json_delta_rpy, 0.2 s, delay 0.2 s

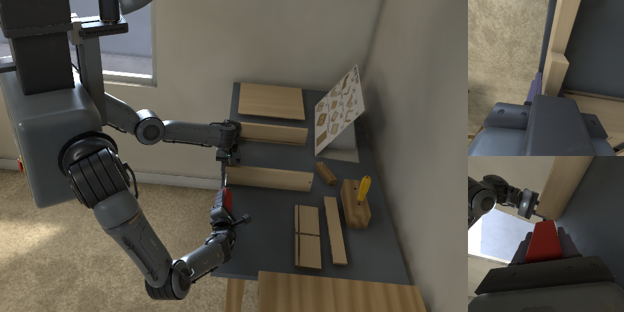R 527 30 54, 52 85 -5, 48 -33 -81, 46. L 629 194 22, 0 0 -100, 84 -54 0, 19. Base. Camera -121 -1002 1192, 43 67 -61, 87 -49 8

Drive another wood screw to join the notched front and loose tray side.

{"right": {"position": {"x": 0.0, "y": 1.3, "z": 0.1}, "grip": 0.38}, "left": {"grip": 0.00}}
